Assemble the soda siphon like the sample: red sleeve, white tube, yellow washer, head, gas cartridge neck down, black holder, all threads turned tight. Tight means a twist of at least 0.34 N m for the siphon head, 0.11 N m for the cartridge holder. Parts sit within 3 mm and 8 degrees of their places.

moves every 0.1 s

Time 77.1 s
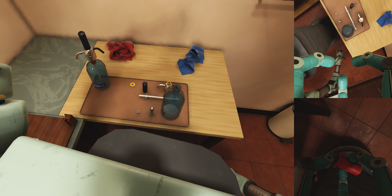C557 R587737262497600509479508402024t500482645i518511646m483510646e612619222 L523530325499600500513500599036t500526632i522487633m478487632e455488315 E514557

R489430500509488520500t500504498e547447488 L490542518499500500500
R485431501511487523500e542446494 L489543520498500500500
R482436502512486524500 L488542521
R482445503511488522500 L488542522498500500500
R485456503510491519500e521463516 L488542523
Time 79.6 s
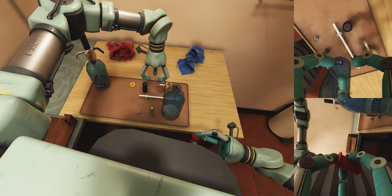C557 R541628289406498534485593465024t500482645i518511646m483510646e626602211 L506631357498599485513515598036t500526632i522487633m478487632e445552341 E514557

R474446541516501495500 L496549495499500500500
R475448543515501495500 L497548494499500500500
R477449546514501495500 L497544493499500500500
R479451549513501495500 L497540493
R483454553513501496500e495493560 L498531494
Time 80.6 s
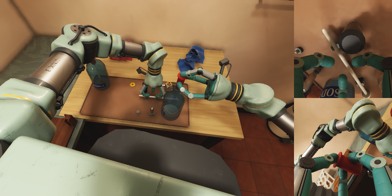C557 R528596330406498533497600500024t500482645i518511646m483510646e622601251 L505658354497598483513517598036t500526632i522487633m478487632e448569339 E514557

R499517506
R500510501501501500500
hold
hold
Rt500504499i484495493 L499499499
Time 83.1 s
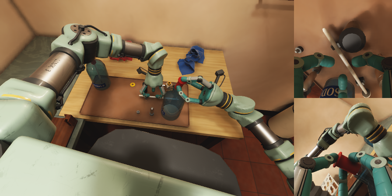C557 R530604331408479533480598506024t500481646i518511645m483510646e610617246 L506658354497599483513517598036t500526632i522487633m478487632e448569339 E514557

R496497500495500486500i484496493
R495497500496500488500
R495498500497500490500
R496499500498500493500m515496493
hold
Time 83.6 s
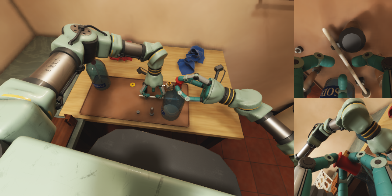C557 R528605331406495534495600501024t500482646i518511645m483510646e617608249 L506658354497599483513517598036t500526632i522487633m478487632e448569339 E514557

hold
hold
hold
R499501499t500509495i479493489m521493489 L497505498t500495500i496502500m504503500
R499504499500500501500t500510495i478492489m522492489 L495512497500501499500
R499507499t500510495m522492488 L494517496i496502500
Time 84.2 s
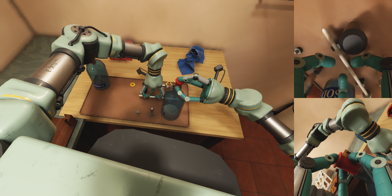C557 R528605331406495534495600501023t500483645i518511645m483510646e617608249 L505659353498599483514517598030t500523632i520489633m480489632e447570339 E514557

R499507499501500501500i478492488 L495517496t500497500i496502500m504502500
R499505499 L497511496t500497500i496502500m504502500
Rm522492488 L499505497500500500500t500497500i496503500m504502500
Lt500496500i496503500m504503500
Lt500496500i496503500m504503500
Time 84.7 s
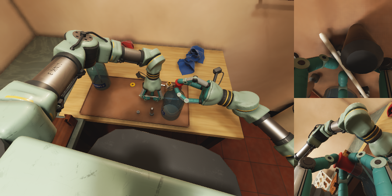C557 R528608331406494533494600502022t500483645i517511645m483510646e616610249 L504664353498598483514517597019t500518632i515492633m485492632e447574338 E514557

L499499499t500496500i495503500m504502500
Lt500496500i495502500m504502500
Lt500501500i495503500m505502500
Li495503500m499500500
Li495504499
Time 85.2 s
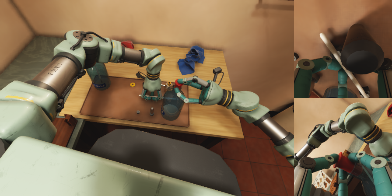C557 R528608331406494533494600502022t500483645i518511645m483510646e616610249 L504664352498598483514517597010t500516633i509494634m490494633e447574338 E514557

Li494504499
Lt500496498i495504495m506504496
Lt500492496i491506491m512507493
Lt500489493i488508487m515509489
Lt500490494i490508490m511507492
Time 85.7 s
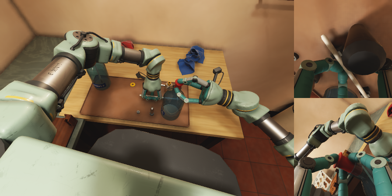C557 R528608331406494533494600502022t500483645i518511645m483510646e616610249 L504664352498598483514517597004t500515632i505495631m493495631e447574338 E514557

R500499499 Lt500490494i489508491
Li490508491
hold
Lm511507492
Rt500508497i477493488
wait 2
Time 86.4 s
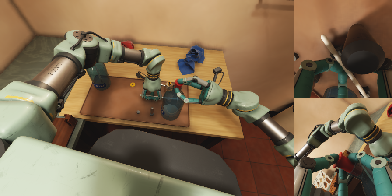C557 R528608332406494533494600502023t500483645i517511645m483510646e616610249 L504664353498598483514517597004t500514632i505495631m493495631e447574339 E514557

R501498499t500504498i488496495m512496495 L499490499
R501498498t500500499i500499500m501500500 L499479499
Rt500499500i501501500m499501500 L500466500499500497500t500490493i491508492m510507492
R501498498t500498500i502501500m498501500 L501456500497501494500
R501498498t500496500i502502499m498502499 L504450502495501489500
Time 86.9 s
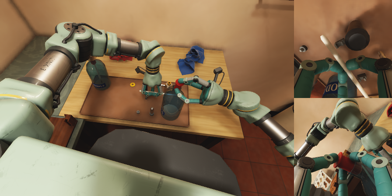C557 R529608331406494533494600502028t500481645i520512646m480512646e616610248 L505653353502598481515518597004t500514632i505496632m493495631e444568340 E514557

R501497498t500490501i507504500m494504500 L508447505493502484500
Rt500489501i508504501m493504500 L513447507492502480500
R502497498i506503501 L517448508491503477500
R509494496 L520448509491503474500
R519488493498500498500t500498500 L522449508491503472500
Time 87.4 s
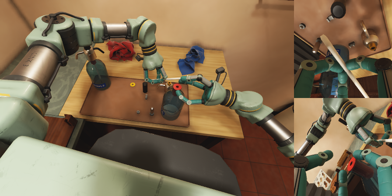C557 R531607330406494534494600502046t500469646i527516646m473516646e617609247 L512631356530590469526524594004t500514632i505496632m493495631e435563340 E514557

R531479487491500490500 L523450506492502470500
R540471483483501481500m499500500 L523452504492502469500
R540467481477502475500 L524453501492502468500
R535465482475503472500 L523453498493501467500
R527465482474505471500 L522453493493500467500i492509493
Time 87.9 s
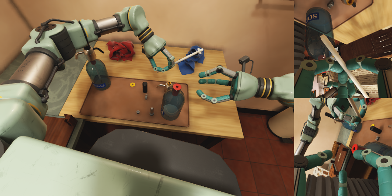C557 R546596324410530532523594475047t500468646i527516646m472516646e633582244 L524611357565564458539520590004t500514632i505496632m493495631e430568338 E514557

R521463483474507470500 L521453489494500467500
R514461483474509469500 L519453482494499468500
R508459484474511468500 L516455475495499469500
R501457484475512466500e487430541 L510458466495498470500
R495456485477514465500 L505463459496498472500
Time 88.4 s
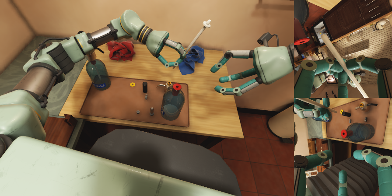C557 R551581317438576521552560440048t500468646i527516646m472516646e636552251 L532591347586526455544509589004t500514632i505496632m493495631e424580334 E514557

R489455485479515465500 L498472453496497475500
R485455484480516465500 L493482451497497478500
R482453483482516465500 L490498457497497483500
R482453482484516466500 L491512468498498487500t501489492
R487457482488513472500 L494521481
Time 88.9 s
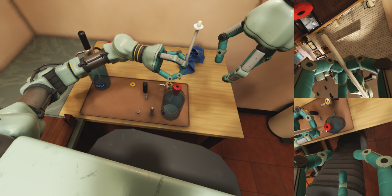C557 R547563310486599506554512417048t500468646i527516646m472516646e619519272 L530587330591500458542501591004t500514632i505496632m493495631e415596324 E514557

R493464485492510479500 L498522491
R498477489 L501515497
R501488494498502495500
hold
L501499499500500500500t501489492i492508494
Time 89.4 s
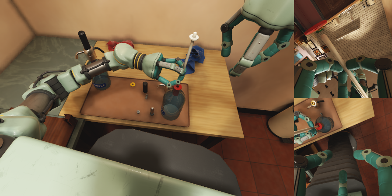C557 R547556307500600501549500413048t500468646i527516646m472516646e608506274 L530592330591498458542500591004t500514632i505496632m493495631e415601321 E514557

hold
R499499498500500500500
L498501499
L498504499499500499500
L498508500
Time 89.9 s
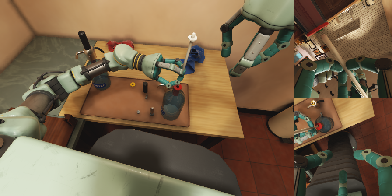C557 R547556307500600500549500413048t500468646i527516646m472516646e608506274 L529593330591498458542500591004t500514632i505496632m493495631e415602320 E514557

L499510500
L499512499
L500513498
R496500504 L500512498
R489500512
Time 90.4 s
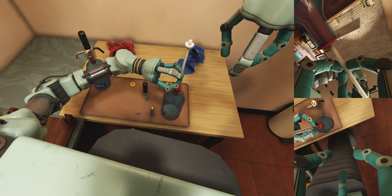C557 R546556307500600500549500413048t500468646i527516646m472516646e608506275 L529599330591497458542501591004t500514632i505496632m493495631e415604319 E514557

R480501525
R471501536
R464502544 Lt501489492i493508494m509508493
R462502546500500500500
R465502542
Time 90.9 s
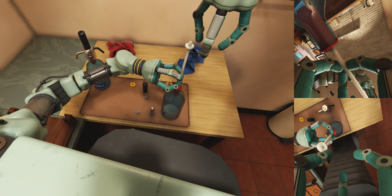C557 R534557324500600499549499413048t500468646i527516646m472516646e595505286 L529599330591497458542501591004t500514632i505496632m493495632e415605318 E514557

R473501533 Lt501489492i492509493m509508492
R482501522
hold
R497499503
hold
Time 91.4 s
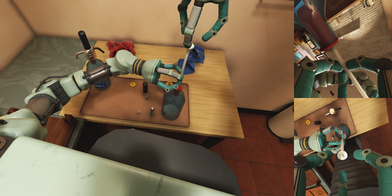C557 R528558332500600500549500413048t500468646i527516646m472516646e585505292 L529599330591497458542501591004t500514632i505496632m493495632e415605318 E514557

hold
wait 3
R501499498
R502499497 L502498499
hold
hold
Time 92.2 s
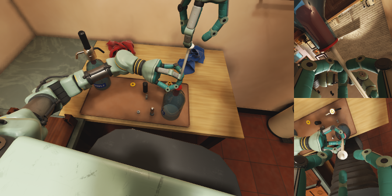C557 R528558332500600500549500413048t500468646i527516646m472516646e585505292 L529599330591497458542501591003t500514632i505496632m493495632e415605318 E514557

hold
hold
R500505499t500504500i496498500m504498500
R500511500
R501516500i496498500
R501516499t500504500i496497500m504498500
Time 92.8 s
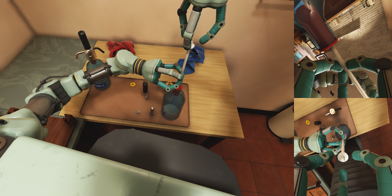C557 R528561332500600500549500413040t500472646i524514646m476514646e586507293 L530599330591497458542501591003t500514632i505496632m493495632e416605318 E514557

R501511499i496497500m504498500
R501505498500500500500t500504500m504498500
Rt500504500i496498500m504498500 L500499498t501489492i493509494
Ri496498500m504498500
Rt500504500i496498500m504498500
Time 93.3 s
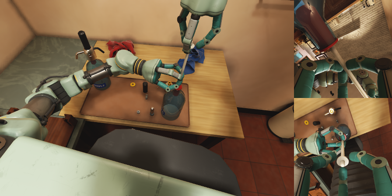C557 R528564332500600500549500413028t500478646i519511646m481511646e586509293 L529599330591497458542501591004t500514632i505496633m493495632e415605318 E514557

R500499499t500504500i496498500m504498500
Ri496498500m504498500
Rt500504500i496498500m504497500
Rt500499500i496497500m499500500
Rt500503499i496497498m505497498
Rt500507497i491495495m510494495
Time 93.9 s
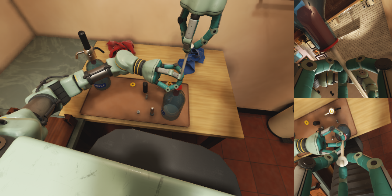C557 R528564332500600500549500413020t500480646i514508647m484510647e586509293 L529599330591497458542501591004t500514632i505496633m493495632e415605318 E514557

Rm511494495
Lt500494496i496505497m505504496
Rt500507497i493496496m509494495 L500498499t500500501i499500500m501500500
L499498499t500501500i501499500m499499500
Lt500503500i502499500m498499500
L494499501t500503499i503499499m497499499
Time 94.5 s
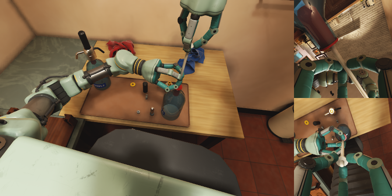C557 R528564332500600500549500413019t500481646i514508646m485509646e586509293 L529599330591497458542501591008t500517633i506494633m492494632e415605318 E514557

L485499505t500508500i511495499m491496500
R501504498 L474500512502500502500t500516502i519490499m484492501
R501514498 L467502521505500504500t500512501i517492500m485492501
R501523498 L468507533510501508500t500506500i511495500
R501529499 L475514546517501512500t500500499
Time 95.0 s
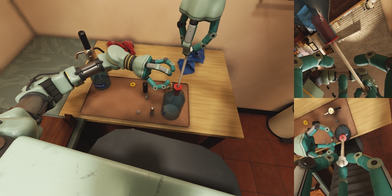C557 R528566332500600500549500413019t500481646i514508646m485509646e587512294 L521600335591500458542499591040t500531634i523486632m477487633e410600319 E514557

R501532499 L482520554523502517500
R502533498 L487524556527503521500
R502533498 L487526554530506524500t500499500
R501533497 L484528550531507525500
R501533497 L481530544531509526500
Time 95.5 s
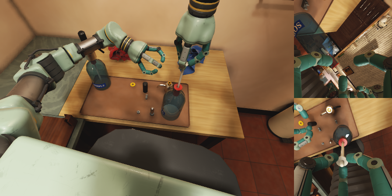C557 R528582332500600500549500413019t500481646i514508646m485509646e589520297 L512612360582543461551477583043t500530633i526485632m475485633e416584330 E514557

R500533497 L477532539530511527500
R500533498m507493496 L475534534529513528500
R501533498 L472536529528515528500
R501533498 L468539522527516529500
R501533498 L464541516525517529500
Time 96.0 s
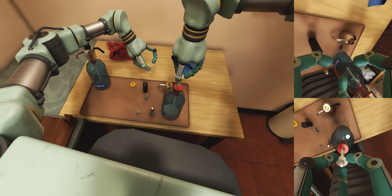C557 R528596332500600500549499413019t500481646i514508646m485508646e590529300 L500629375551583476575471559043t500529633i526485632m475485633e424571336 E514557

R501531498 L461543510523518529500
R501529498 L459544503520518528500
R501521498 L460546497517517526500
R500512498 L463546493514514523500
L472544492510511518500
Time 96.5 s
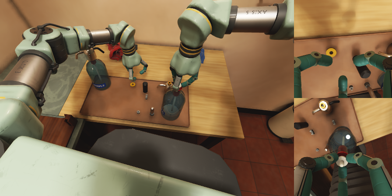C557 R528607331500600500549500413019t500481646i514508646m484508646e591537302 L484647378514599493594489533043t500529633i526485632m475485633e424569336 E514557

L484538494506507512500
L494527496
L499515498
hold
L501500498
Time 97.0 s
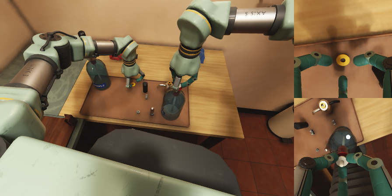C557 R528608332500600500549500413019t500481646i514508646m484508646e591537302 L478660377500600500597500525043t500529633i526485632m475485633e427574336 E514557

Rt500508497i494496497m508495496
hold
hold
L500501498
L500503498
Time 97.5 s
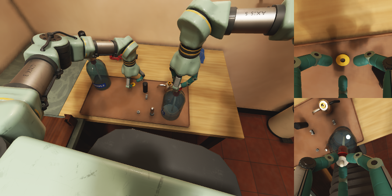C557 R528608332500600500549500413019t500482646i514508646m485509646e591537302 L478661377500600500597500525043t500529633i526485632m475485633e427574336 E514557

L500505498
L501505499501500501500
L501506499
L501506499
L500506498
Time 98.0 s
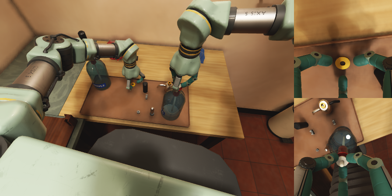C557 R528608332500600500549500413019t500482646i514508646m485509646e591537302 L478663377500600500597500525043t500529633i526485632m475485633e428576336 E514557

L500505498
L500505498
L500506499
L500506499
hold
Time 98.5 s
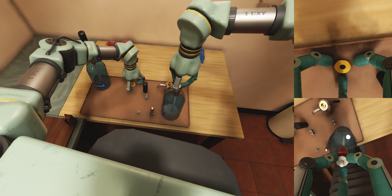C557 R528608332500600500549500413019t500482646i514508646m485509646e591537302 L478666377500600500597500525043t500529633i526485632m475485632e429577336 E514557

L500498498
hold
L500498499t500501500
hold
hold
hold
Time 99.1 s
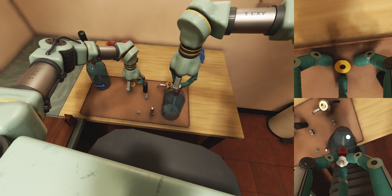C557 R528608332500600500549500413019t500482646i514508646m485509646e591537302 L478666377500600500597500525044t500530632i526485632m474485632e428577336 E514557

Lt500492500i494503500m506504500
Lt500487500i490506500m510506500
Lt500489500i490506500m510506500
Rt500508496i493497497m508493496 Lt500500499i498501499m502501499
Lt500500498i497501497m503502497
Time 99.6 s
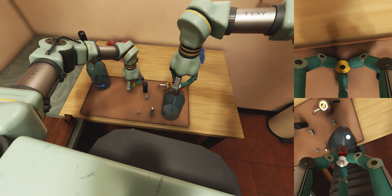C557 R528608332500600500549500413019t500482646i514508646m485509646e591537302 L478666377500600500597500525026t500521632i519490632m482490632e428577336 E514557

L500500498
Lt500497499i496502498m504502498
L500500498i498502500
Lm502501500
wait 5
R500498499t500504498i497498498m505496497 L500491499
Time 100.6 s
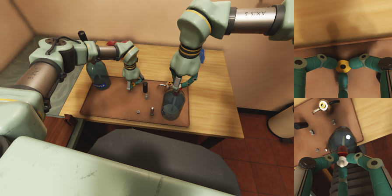C557 R528608332500600500549500413019t500482646i514508646m484509647e591537302 L478666377500600501597500525024t500520631i517490631m483490631e428577336 E514557

R500497499t500501500i499500500m501500500 L501480498500499500500
Rt500499500i501501500m499501500 L505465495500497500500t500497499i497502499m503502499
R500495498t500497500i502501500m498501500 L511456489500495500500i496502498
R500485497t500496500i503502500m497501500 L518451483500492500500
R501474497501498501500t500493500i508504500m493503500 L523450478499490500500
